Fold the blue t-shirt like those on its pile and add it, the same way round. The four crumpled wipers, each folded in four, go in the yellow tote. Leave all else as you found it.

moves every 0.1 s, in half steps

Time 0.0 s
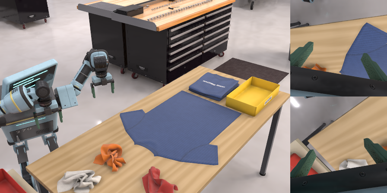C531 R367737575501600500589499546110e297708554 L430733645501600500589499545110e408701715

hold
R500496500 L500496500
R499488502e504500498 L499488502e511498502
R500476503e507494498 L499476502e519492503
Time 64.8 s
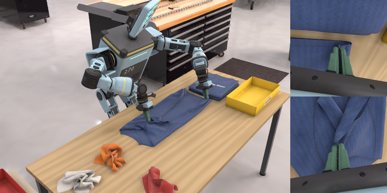C531 R498777635524595478570468436003e419694622 L604783711524595478570467437004e589720799

R492526509e488536495 L499506502
R495514503500500497500e493520499 L500502500498500499500
L500502500
hold
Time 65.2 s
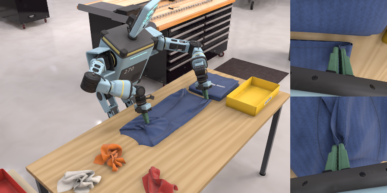C531 R497781636526594477569466437003e418698622 L604784712525594477570466437004e589720799

R502500501 L500500500
hold
hold
hold
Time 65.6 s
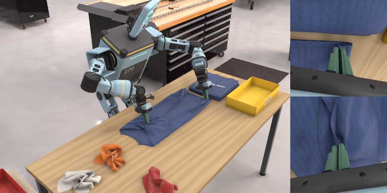C531 R497781636526594477569466437003e418698622 L604784712525594477570466437004e589720799

R492502506499500502500
R485504514
R483506517
R482506514
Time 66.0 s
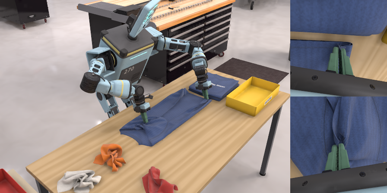C531 R494782639525594477570466437003e417699622 L604784712525594477570466437004e589720799

R489504509
hold
hold
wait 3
R500500500500500500523 L500500500500500500522
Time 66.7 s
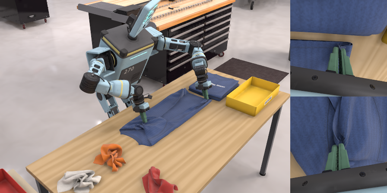C531 R494782639525594477570466437003e416699622 L604784712525594477570466437004e589720799

hold
hold
hold
hold
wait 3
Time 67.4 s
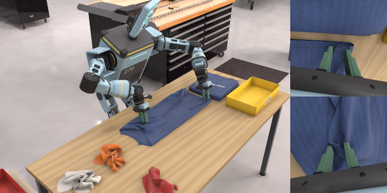C531 R494782639525594477570466437026e416699622 L604784712525594477570466437026e589720799

R492502506503500503500 L492500506503500503500
R481502515505500507500 L484500515508500507500
R472502523511500512500 L473500524511500512500
R466500529515500516500 L465500531515500516500e502488501
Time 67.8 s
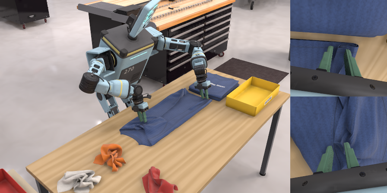C531 R490783642520596481571472435026e415699622 L601784715521596481571472435026e589720800

R464492529518500522500 L464494532520500520500
R464480529520500526500 L468480528521500524500
R475462523520500523500e503470503 L472464523521500524500
R485448517518496519500 L475446516518498519500
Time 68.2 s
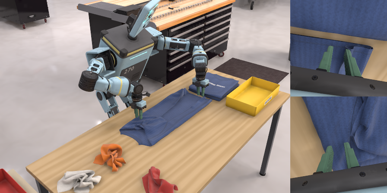C531 R483778649505600495574493433026e415695622 L594780721505600496574493433026e590716799

R494446510511484512500 L479446511509494511500
R502450507503470505500 L484452510503490503500
R508446507500464500500 L482450511502486501500
R512436511500464500500 L479438508500486500500e501470508
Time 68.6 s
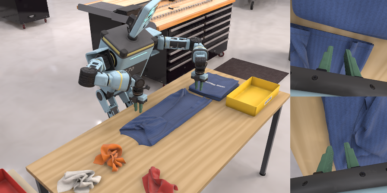C531 R483767651500600500585500448026e414690623 L590768723500600500578500438026e590712799

R518422513500464500500 L475428507500486500500e500464506
R521414516500464500500 L472420507500486500500e502462504
R522410517502466501500 L471418509502488501500
R524406518502468501500e521456513 L469412510502488501500
